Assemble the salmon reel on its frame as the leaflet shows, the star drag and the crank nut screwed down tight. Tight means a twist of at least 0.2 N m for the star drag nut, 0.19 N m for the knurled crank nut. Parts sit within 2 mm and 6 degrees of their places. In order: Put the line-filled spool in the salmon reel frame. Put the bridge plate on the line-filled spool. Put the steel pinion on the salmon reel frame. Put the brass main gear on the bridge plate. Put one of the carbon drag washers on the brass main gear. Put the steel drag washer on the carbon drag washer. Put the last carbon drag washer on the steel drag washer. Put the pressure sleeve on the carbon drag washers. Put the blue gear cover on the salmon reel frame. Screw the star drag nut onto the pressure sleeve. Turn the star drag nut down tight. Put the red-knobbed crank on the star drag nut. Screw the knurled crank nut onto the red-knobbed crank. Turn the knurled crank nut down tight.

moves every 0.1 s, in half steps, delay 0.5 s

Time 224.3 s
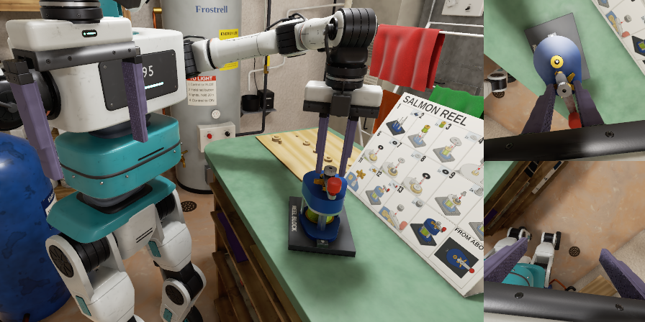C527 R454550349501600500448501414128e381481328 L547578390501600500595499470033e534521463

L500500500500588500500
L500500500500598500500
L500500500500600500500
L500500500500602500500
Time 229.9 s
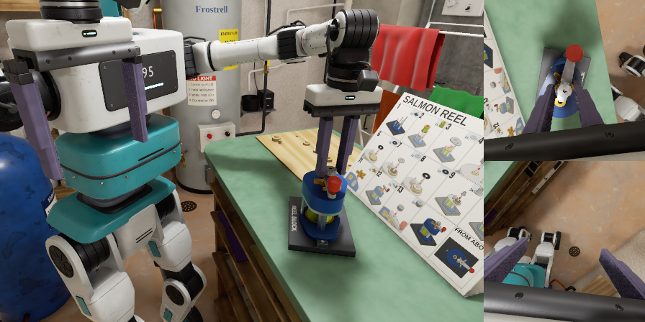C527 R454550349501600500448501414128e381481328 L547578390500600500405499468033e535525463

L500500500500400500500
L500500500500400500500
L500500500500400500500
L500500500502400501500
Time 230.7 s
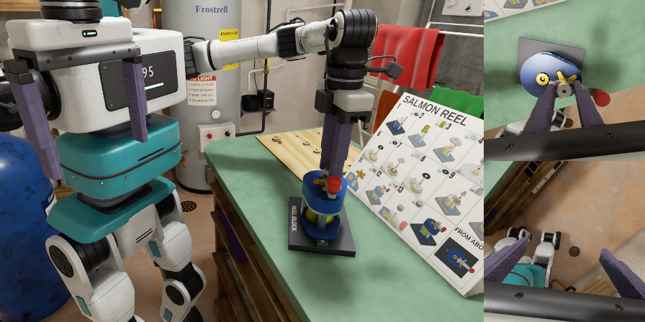C527 R454550349501600500448501414128e381481328 L547578390500600499529499404033e535523463

L500500500500474500500
L500500500
hold
L500500500500502500467
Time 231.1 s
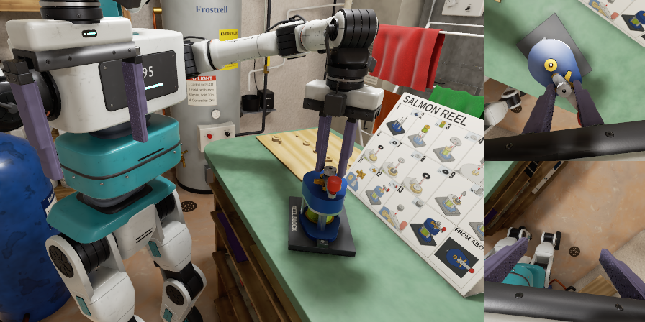C527 R454550349501600500448501414128e381481328 L547578390500600500587500451033e534522463

hold
hold
hold
hold
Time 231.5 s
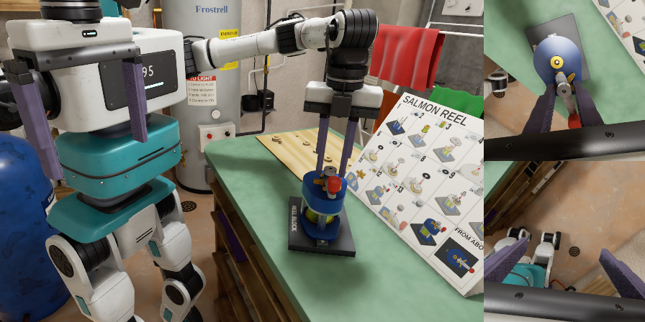C527 R454550349501600500448501414128e381481328 L547578390500600500595500470033e534520463

hold
L500500500500502500500
L500500500500534500500
L500500500500574500500
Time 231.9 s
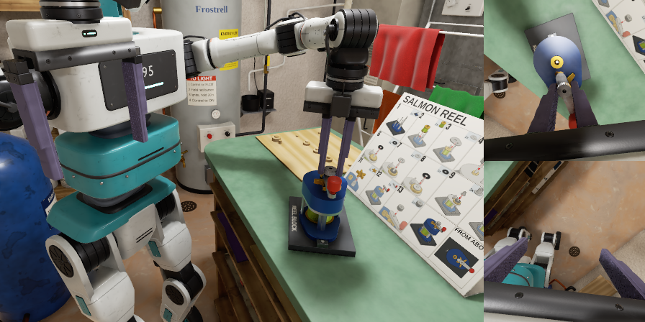C527 R454550349501600500448501414128e381481328 L547578390501600500595500469023e534520463

L500500500500596500500
L500500500500600500500
L500500500500600500500
L500500500500602500500
L500500500500602500500
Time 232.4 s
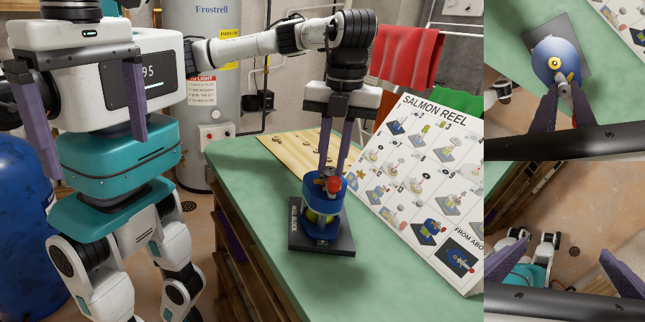C527 R454550349501600500448501414128e381481328 L547578390501600500588500452023e534520463

L500500500500600500500
L500500500500600500500
L500500500500602500500
L500500500500602500500
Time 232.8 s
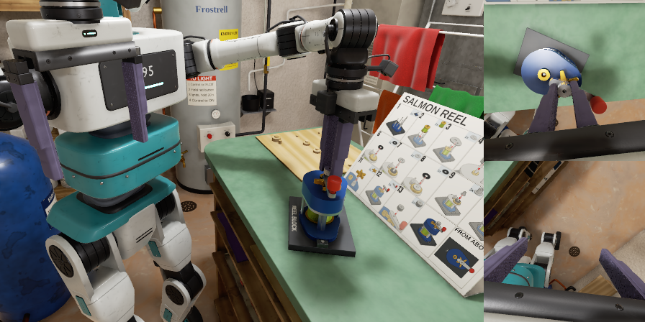C527 R454550349501600500448501414128e381481328 L547578390501600500531500405023e534522463

L499500502500600500500
L499500502500600500500
L499500502500600500500
L499500502500602500500
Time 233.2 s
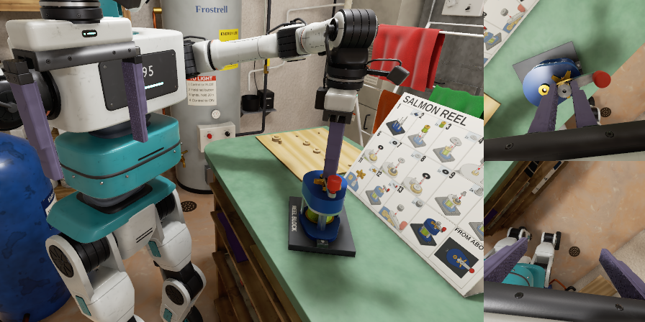C527 R454550349501600500448501414128e381481328 L547578390500600499465500406023e535524463

L499500502500602500500
L499500502500600500500
L501500502500600500500
L501500502500602500500
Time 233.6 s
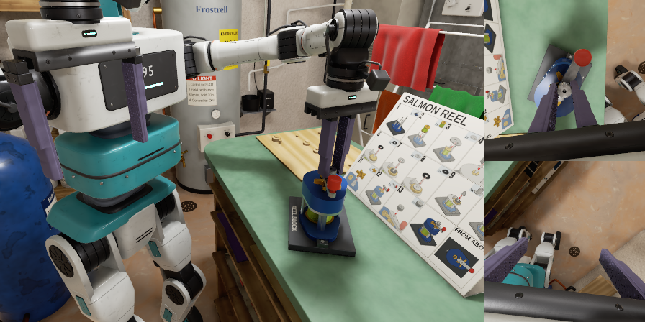C527 R454550349501600500448501414128e381481328 L547578390500600499406500466023e535525463

L501500502501602498500
L501500502501600498500
L502500501502600501500
L500500500502602501500
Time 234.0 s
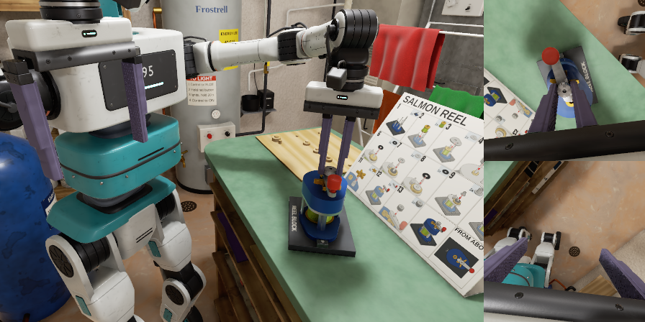C527 R454550349501600500448501414128e381481328 L547578390499600499409500541023e535526463

L500500500500604500500
L498500501500604500500
L499500502500602500500
L499500502500602500500
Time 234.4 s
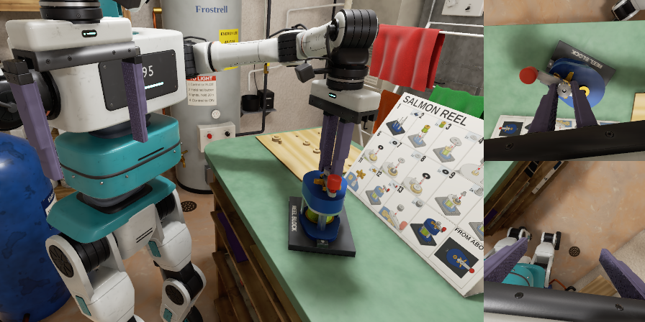C527 R454550349501600500448501414128e381481328 L547578390499600500462500592023e535527462

L499500502500600500500
L502500501501568498500
L502500501501528498500
hold
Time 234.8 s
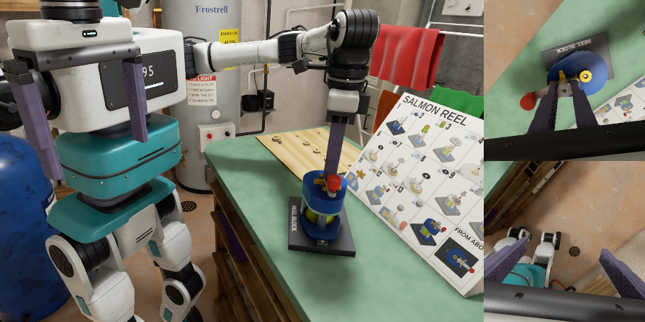C527 R454550349501600500448501414128e381481328 L547578390499600500537500593024e535528462

L500500500500502500500
L500500500500502500521
hold
hold
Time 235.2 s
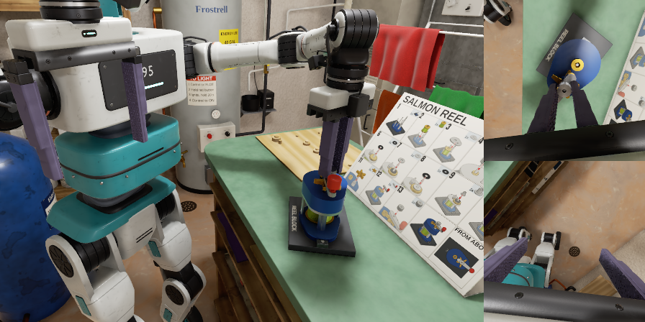C527 R454550349501600500448501414128e381481328 L547578390500600500582500557024e535528462

hold
L500500500
L500492500
L500478500
L500460500e494472498
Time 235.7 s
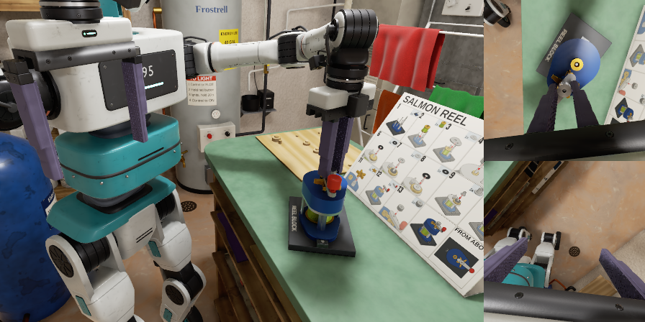C527 R454550349501600500448501414128e381481328 L547578390500600500582500557025e535528462

L497446503500498500500e490450497
L480446521500490500500e494452521
L459456543500480500500e499456548
L444474561500470500500e502466567
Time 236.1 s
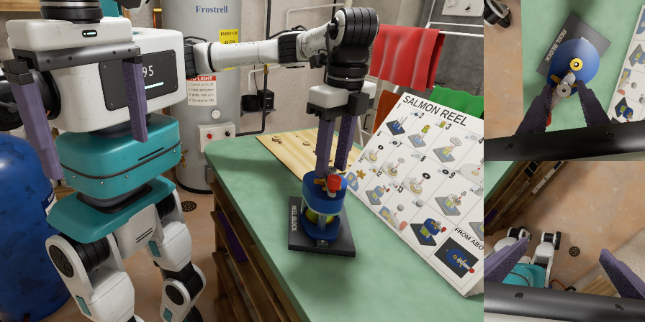C527 R454550349501600500448501414128e381481328 L547577390500600500583500556044e535528462

L435488569500466500500e500468577
L431498572501464502500e497474580
L430498574501464502500e495480573
L434498569501466502500
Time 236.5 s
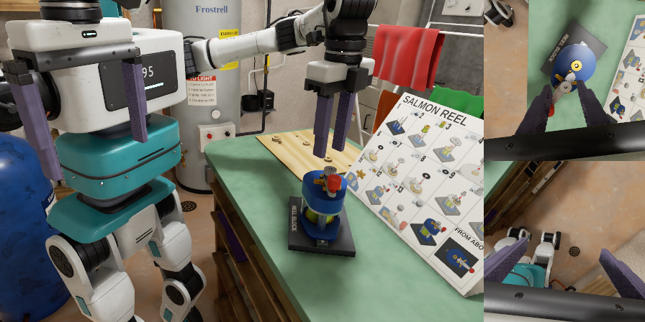C527 R454550349501600500448501414128e381481328 L545567391500600500581500559044e534519463

L442498561501470502500
L457498544501478502500
L472500528501486502500
L486500515501492502500
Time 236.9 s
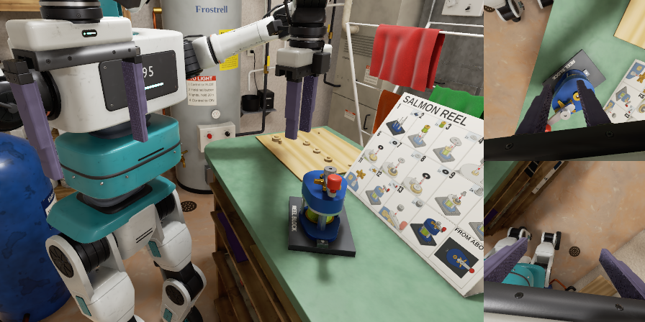C527 R454550349501600500448501414128e381481328 L532563406501600500564499576044e534512479

hold
hold
hold
hold
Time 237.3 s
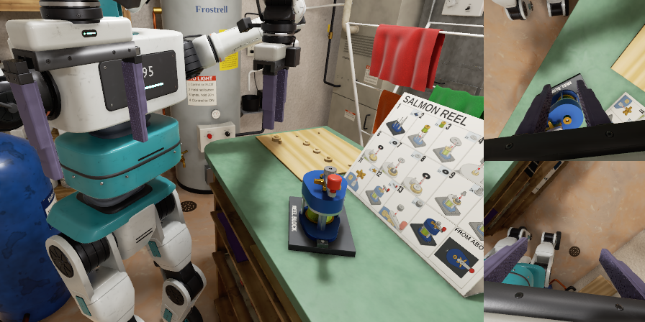C527 R454550349501600500448501414128e381481328 L520563419501600500546499589044e532510491

hold
hold
hold
hold
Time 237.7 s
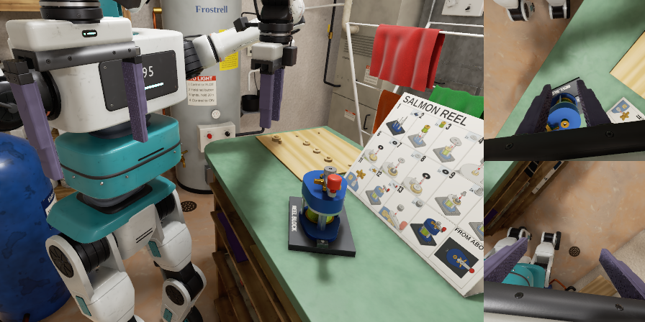C527 R454550349501600500448501414128e381481328 L518563421500600501543499590044e532510493

hold
hold
hold
hold
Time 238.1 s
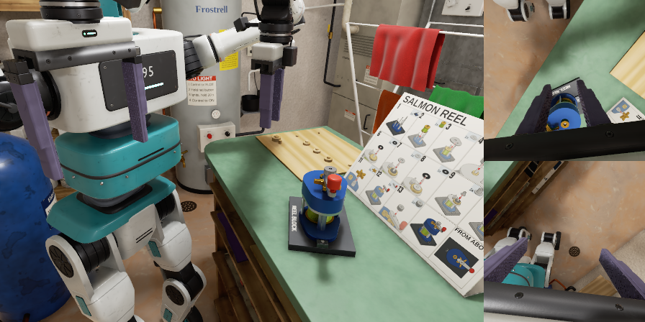C527 R454550349501600500448501414128e381481328 L518563421500600501543499590044e532511492

hold
hold
hold
hold
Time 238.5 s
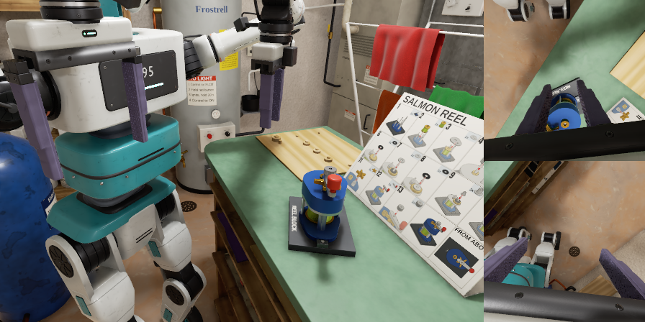C527 R454550349501600500448501414128e381481328 L518563421500600501543499590044e532511492

done
